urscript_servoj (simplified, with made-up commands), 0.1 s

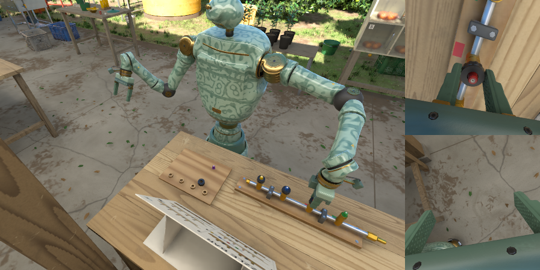R joints 23 19 44 118 132 165 77, 409 -502 142, 48 0 -88, 0 -100 0, 110. L joints 63 85 -67 81 117 -93 124, 400 600 102, 0 0 -100, 98 19 0, 31. Torso joints 312. Base. Camera 967 521 791, -59 -45 -67, -60 80 0
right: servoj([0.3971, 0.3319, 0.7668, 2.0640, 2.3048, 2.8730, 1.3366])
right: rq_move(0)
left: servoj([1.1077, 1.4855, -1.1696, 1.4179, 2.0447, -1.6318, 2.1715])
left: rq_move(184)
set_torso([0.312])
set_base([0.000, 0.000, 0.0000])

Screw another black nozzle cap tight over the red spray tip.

left: servoj([1.0814, 1.4880, -1.1405, 1.4174, 2.0447, -1.6273, 1.6681])
left: rq_move(198)
set_base([0.000, 0.000, -0.0003])
